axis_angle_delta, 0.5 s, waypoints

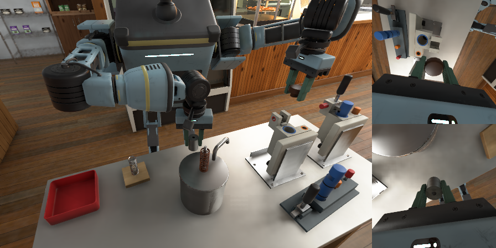R 381 51 96, 0 1 -100, -16 -99 -1, 34. L 403 350 269, 0 0 -100, -98 -18 0, 40. Base. Camera 861 -51 538, -79 13 -60, 16 99 0

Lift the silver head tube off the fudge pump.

right position: -0.4 0.1 -6.6; rotation: 0.74 -0.64 0.23 0.2; gripper: 2.5
left position: 0.0 0.0 -0.1; rotation: 0.56 -0.83 -0.07 0.6; gripper: 3.0
base: 0.0 0.0 0.0
